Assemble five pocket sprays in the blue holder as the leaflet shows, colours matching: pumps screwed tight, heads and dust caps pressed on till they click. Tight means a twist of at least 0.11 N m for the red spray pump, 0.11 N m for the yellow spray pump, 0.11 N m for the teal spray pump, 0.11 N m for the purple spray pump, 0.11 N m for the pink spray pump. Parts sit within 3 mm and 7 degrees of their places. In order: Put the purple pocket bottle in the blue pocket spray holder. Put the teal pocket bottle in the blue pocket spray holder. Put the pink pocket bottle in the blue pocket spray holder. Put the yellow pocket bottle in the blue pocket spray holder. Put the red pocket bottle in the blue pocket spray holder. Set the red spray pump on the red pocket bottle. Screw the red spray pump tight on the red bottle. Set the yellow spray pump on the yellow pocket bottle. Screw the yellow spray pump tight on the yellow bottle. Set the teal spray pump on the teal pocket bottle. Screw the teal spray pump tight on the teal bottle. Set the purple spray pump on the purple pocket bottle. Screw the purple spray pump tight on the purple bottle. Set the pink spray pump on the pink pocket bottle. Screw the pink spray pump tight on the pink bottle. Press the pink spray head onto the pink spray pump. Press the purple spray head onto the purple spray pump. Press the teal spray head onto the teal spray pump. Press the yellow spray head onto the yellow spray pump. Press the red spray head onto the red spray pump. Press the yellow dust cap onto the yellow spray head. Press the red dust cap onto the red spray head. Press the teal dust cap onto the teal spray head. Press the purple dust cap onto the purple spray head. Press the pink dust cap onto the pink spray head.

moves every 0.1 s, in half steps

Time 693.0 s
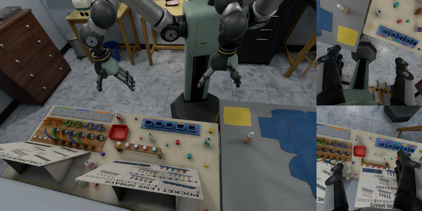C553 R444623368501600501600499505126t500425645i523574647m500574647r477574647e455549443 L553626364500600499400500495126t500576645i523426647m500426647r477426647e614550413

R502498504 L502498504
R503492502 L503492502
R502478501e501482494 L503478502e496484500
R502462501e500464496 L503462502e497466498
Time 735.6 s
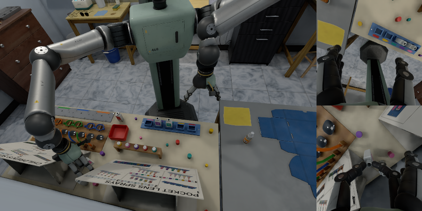C553 R396676306500600500558500419011t500484645i523586641m500513646r477585641e384586377 L538648364500600499401500490126t500576645i523426647m500426647r477426647e602554397

Ri500494503r500493504
Ri500495503r500493503
Ri500495502
R501494506
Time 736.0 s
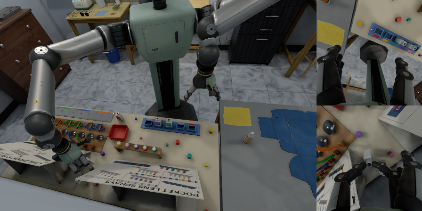C553 R396676306500600500558500419011t500484645i523579645m500513646r477578645e384586377 L538648364500600499401500490126t500576645i523426647m500426647r477426647e602554397

R498484511
R498470522
R512456545e478476528
R530450568e472464541
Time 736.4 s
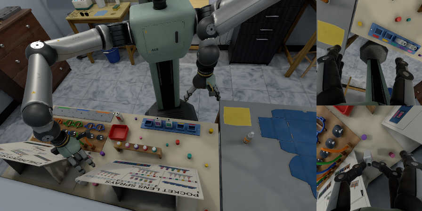C553 R398669313500600500558500419011t500484645i523578645m500513646r477577645e380583381 L537648364500600499401500490126t500576645i523426647m500426647r477426647e602554397

R552460582502496501500e470472545
R566476583502488501500e478480536
R573488579501466498500e486482527
R574494570501444498500e494482517
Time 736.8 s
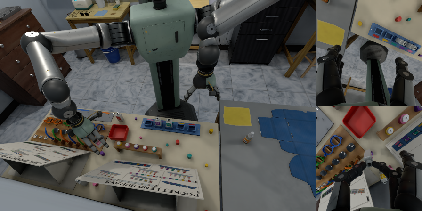C553 R411665330500600500572500431011t500484645i523578645m500513646r477577645e374578391 L538648364500600499401500490126t500576645i523426647m500426647r477426647e602554398

R573498564501428498500
R567500558501420498500
R563502554501418498500
R564504549502418497500e511490490
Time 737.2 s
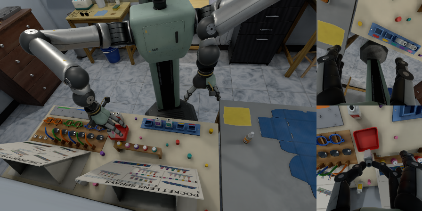C553 R425665342501600500598499483011t500484645i523578645m500513646r477577645e373576392 L538648364500600499401500490126t500576645i523426647m500426647r477426647e602554397

R563506546502418497500e516486486
R563506546501416498500e519488481
R563508546501416498500e524486477
R564510545502416497500e531484472
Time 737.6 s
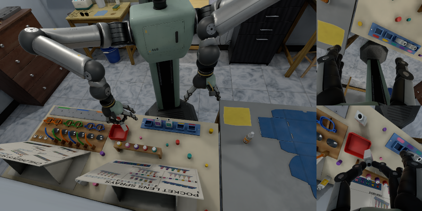C553 R439667352502600502590498544011t500484645i523578645m500513646r477577645e377573388 L538648364500600499401500490126t500576645i523426647m500426647r477426647e602554397

R569512545502418497500
R574512544501420498500
R580514543501426498500
R582518539501438498500
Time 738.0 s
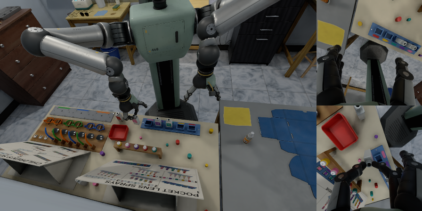C553 R455671361501600504551496586011t500484645i523578645m500513646r477577645e387570380 L538648364500600499401500490126t500576645i523426647m500426647r477426647e602554397

R575518530501460498500
R564516519501482498500
R544512509
R525508501
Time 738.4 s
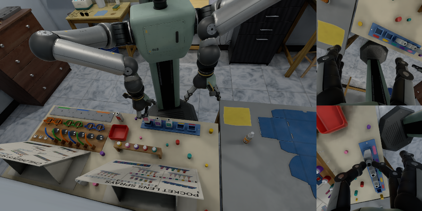C553 R467674365501600505539495592011t500484645i523578645m500513646r477577645e400570371 L538648364500600499401500490126t500576645i523426647m500426647r477426647e602554397

R512502500
hold
hold
hold
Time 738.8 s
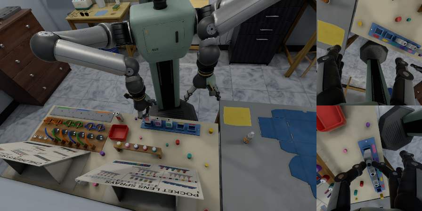C553 R468674364501600505539495592011t500484645i523578645m500513646r477577645e401570370 L538648364500600499401500490126t500576645i523426647m500426647r477426647e602554397

hold
R499500502
R497500501
hold
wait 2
